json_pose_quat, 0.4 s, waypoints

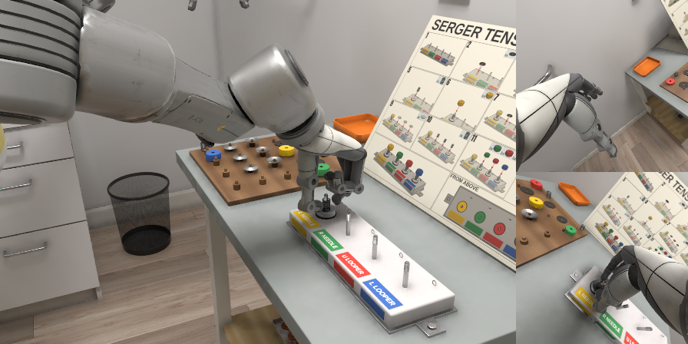R 626 -265 860, 0 0 -100, 93 37 0, 12, tips 17 31 122, 18 71 124, 7 47 76, -11 44 68. L 584 338 1087, 0 0 -100, -100 0 0, 104, tips 9 10 133, 25 -112 135, 6 -113 135, -11 -113 131. Base. Camera 381 -900 1222, 20 89 -41, 97 -24 -4
{"right": {"position": [0.626, -0.265, 0.860], "rotation": [0.000, -0.562, -0.827, 0.001], "gripper": 0.012, "thumb": [0.017, 0.031, 0.122], "index": [0.018, 0.071, 0.124], "middle": [0.007, 0.047, 0.076], "ring": [-0.011, 0.044, 0.068]}, "left": {"position": [0.584, 0.338, 1.087], "rotation": [0.002, 0.707, -0.707, 0.000], "gripper": 0.104, "thumb": [0.009, 0.010, 0.133], "index": [0.025, -0.112, 0.135], "middle": [0.006, -0.113, 0.135], "ring": [-0.011, -0.113, 0.131]}, "base": [0.000, 0.000, 0.000]}

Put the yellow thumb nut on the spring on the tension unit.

{"right": {"position": [0.626, -0.265, 0.872], "thumb": [0.016, 0.031, 0.122], "index": [0.018, 0.071, 0.123], "middle": [0.007, 0.047, 0.080], "ring": [-0.011, 0.043, 0.070]}, "left": {"position": [0.584, 0.339, 1.087], "rotation": [0.001, 0.707, -0.707, 0.000]}}
